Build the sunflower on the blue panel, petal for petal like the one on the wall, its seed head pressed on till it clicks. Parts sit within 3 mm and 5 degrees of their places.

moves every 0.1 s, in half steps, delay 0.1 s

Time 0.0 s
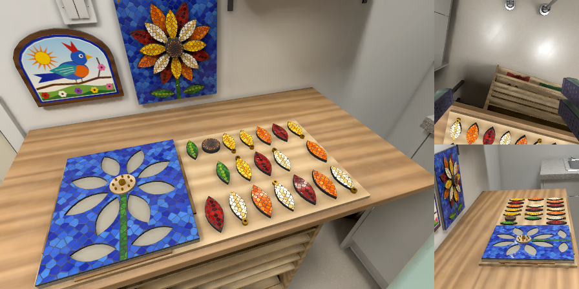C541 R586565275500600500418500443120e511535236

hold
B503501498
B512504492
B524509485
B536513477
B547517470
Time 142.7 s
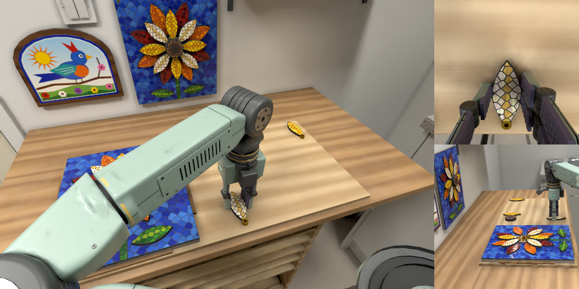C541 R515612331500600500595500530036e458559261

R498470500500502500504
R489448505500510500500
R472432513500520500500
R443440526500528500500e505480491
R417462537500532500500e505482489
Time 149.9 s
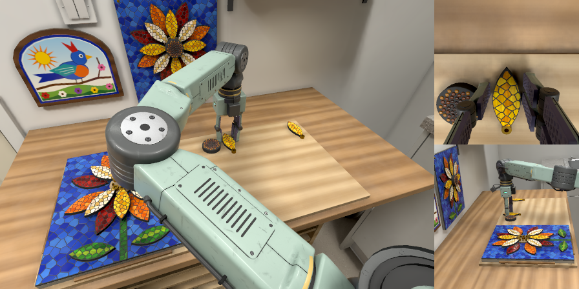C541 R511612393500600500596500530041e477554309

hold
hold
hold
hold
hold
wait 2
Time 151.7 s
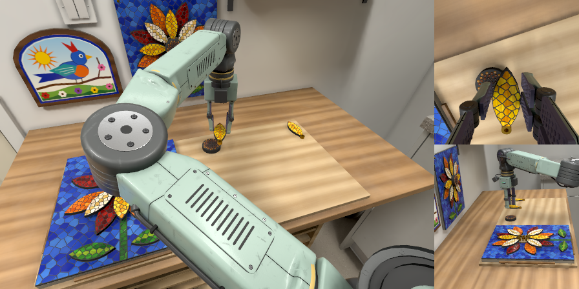C541 R503598385500600500600500492036e472549299

R456500461498536500500
R456500459498538500500
R456500459500538500500
R456500459500538500500
R456500461500538500500
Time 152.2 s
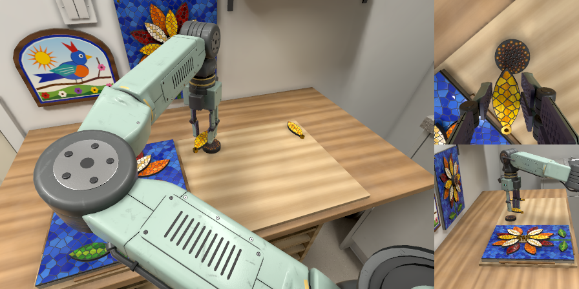C541 R491597375500600500591500459036e466552288

R456500461498538500500
R456500459498538500500
R456500459500538500500
R456500459500536500500
R456500461500536502500e491502457
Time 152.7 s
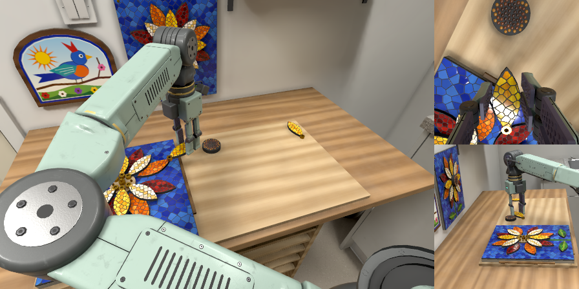C541 R480597364500600501573500431036e461555276

R454500459500538502500e493492451
R456500459500538500500e495492453
R458504461498538500500
R458508463498536500500
R463512468500532500500
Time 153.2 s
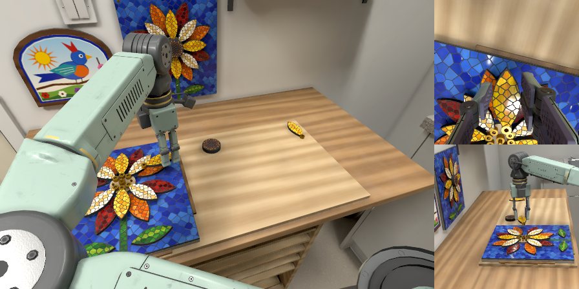C541 R469598354500600500546500411036e460556265

R471516473500526500500
R482520482500518502500
R489520491
R494514495500502500500
hold
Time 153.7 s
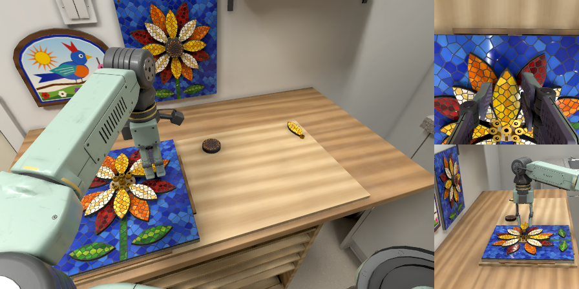C541 R463602349500600500530500405036e458559260

hold
hold
R502500502
R502504502500502498500
R500510500
R500512500
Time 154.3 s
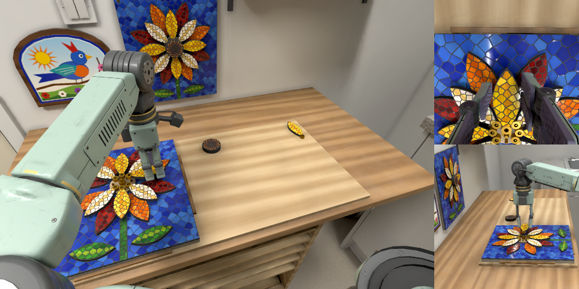C541 R463603349501600500530500404036e458560260

R500510500
R500510500
R500510500
R500508500
R500504500
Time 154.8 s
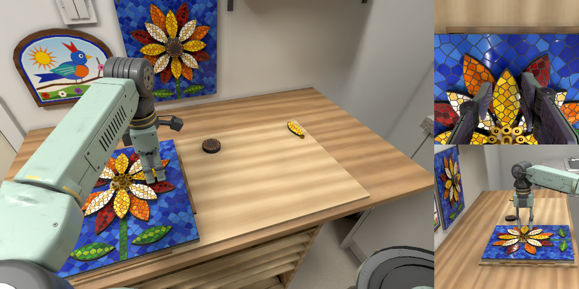C541 R463606349501600500529500404036e458561260

R500504500
hold
hold
hold
R500500500500500500510
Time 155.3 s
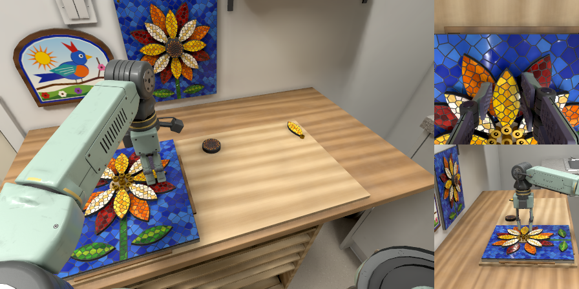C541 R463607349501600500529500404036e458562260

R500500500500500500503
R500496500
R500488500
R500478500
R500470500500502500500e506474505
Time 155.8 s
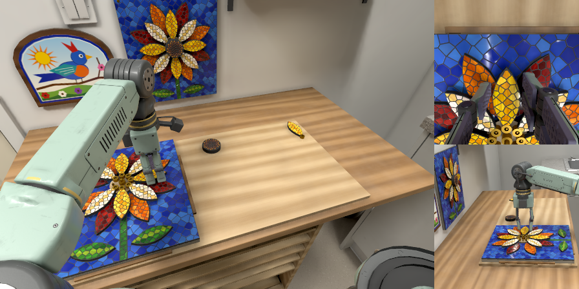C541 R463605349501600500529500404039e458560260

R515468508500508500500e511454509
R541470525500520500500e511458523
R568476540500530500513e511472546
R581488547500534500500
R587496550500536500500
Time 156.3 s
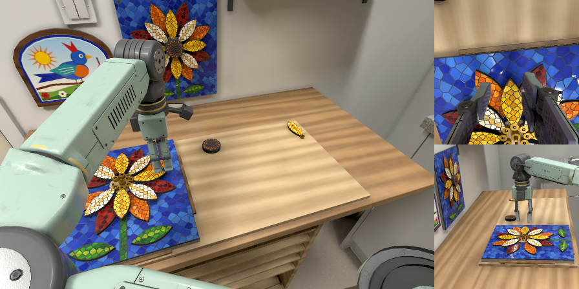C541 R473598354501600500514500401043e461552268

R593498553500538500500
R592500555500538500500
R592500555500538500500
R589500552502536500500
R591500553502538498500
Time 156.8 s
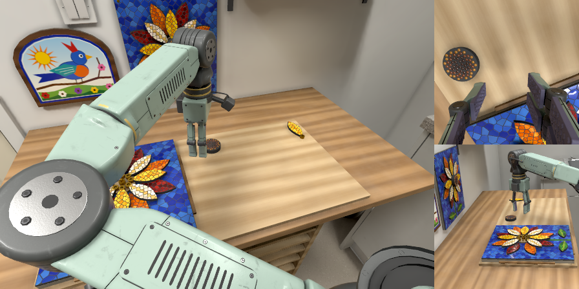C541 R496598368500600499481500402052e465552287

R589500552500538498500
R588500554500538500500
R588500554502536500500
R593500553502538500500
R591500553502538500500
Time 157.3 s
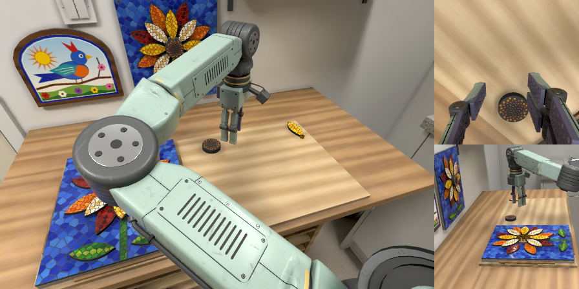C541 R519598382500600500450500413052e476553307

R592500555500538500500
R590500555500536500500
R589500552502536500500
R593500553502538500500
R591500553502536500500
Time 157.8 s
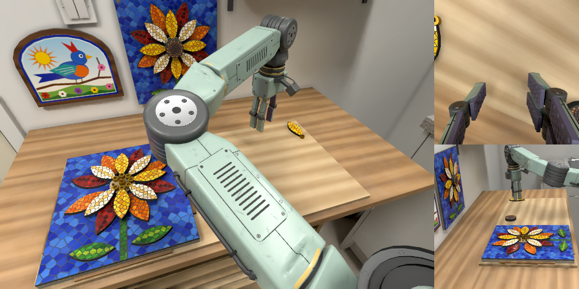C541 R543598396500600499424500435052e493553326

R591502553502536498500
R589506552502538498500
R577518547502534500500
R562532537502530500500
R539538525502522500500
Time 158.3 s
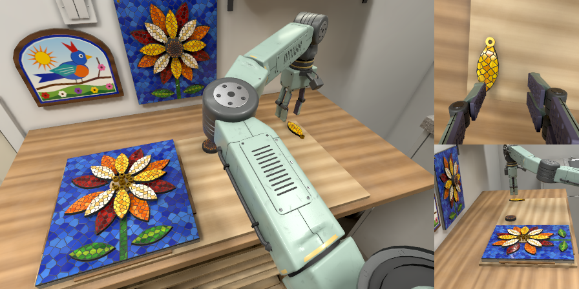C541 R564600409500600499407500462052e513556338

R519532512
R506522505502504500500
hold
hold
hold
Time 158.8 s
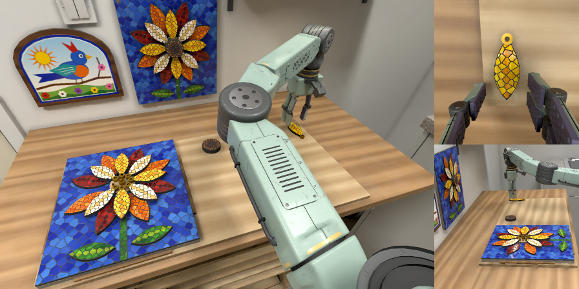C541 R568606411500600500405500470052e515559340

hold
R500506500
R500514500
R500520500
R500522500
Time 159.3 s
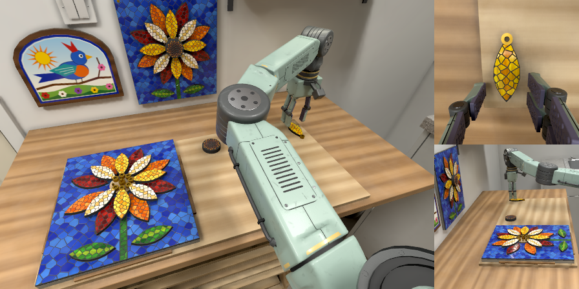C541 R568609411500600500405500470052e514560340

R500520500
R498516500
R500510500
R500506500
hold
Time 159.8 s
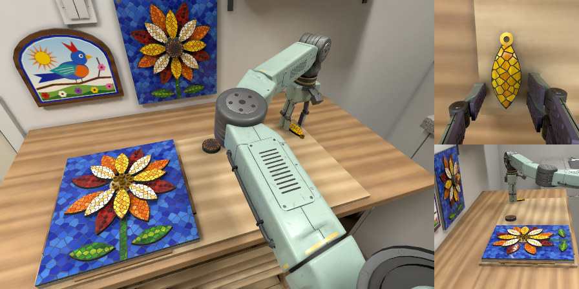C541 R568612411500600500405500470052e513562340

R500502500500500500477
hold
hold
hold
hold
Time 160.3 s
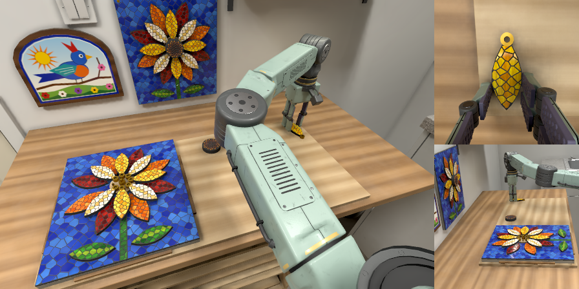C541 R568612411500600500405500470036e513562340

hold
R500496500
R500484500
R498468498500500500504
R487446492500492500500
R470430484500482500500
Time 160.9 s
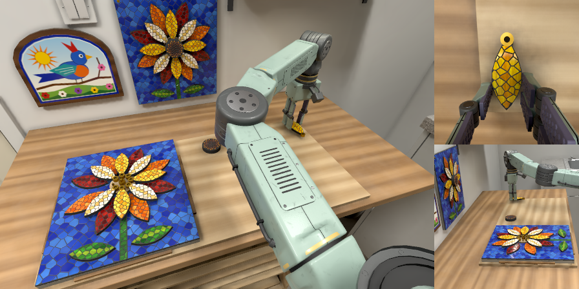C541 R568608411500600500405500469036e513559339

R443438471500474500500
R416460458498470500500
R405486451498470498500
R399496448498470500500
R399500448498470500500
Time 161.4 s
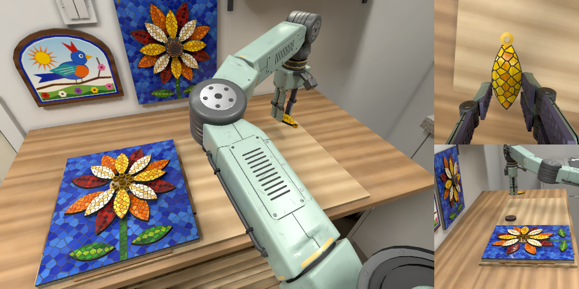C541 R550597401500600501415501448036e495554328

R401500451498470500500
R397502448498470500500
R399500448498470500500
R399500448498470500500
R399500448500468500500
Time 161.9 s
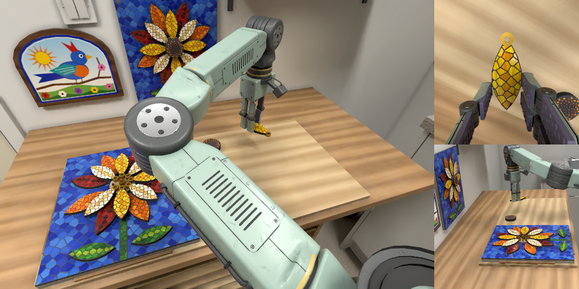C541 R524597388500600500432501427036e477553310

R401500451500470500500
R399500448498470502500
R399500448498470502500
R401500451498470500500
R401500451500470500500
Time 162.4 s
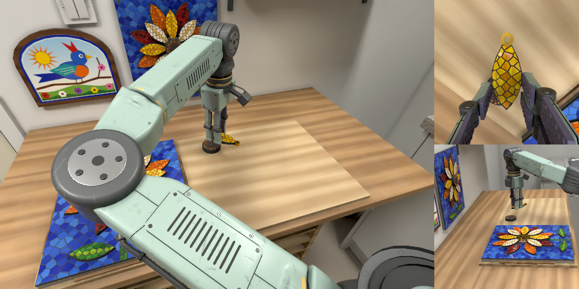C541 R498597375500600500454500411036e466554290

R401500449500470500500
R399500448500470502500
R401500449498470500500
R401500449498470500500
R399500448500470500500
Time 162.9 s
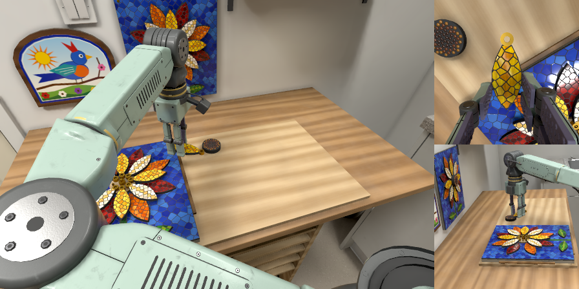C541 R473597362501600500479500402036e461555272

R399500448500470502500
R401500449500470502500
R399500450500470502500
R401500451500470500500
R401502449500470500500
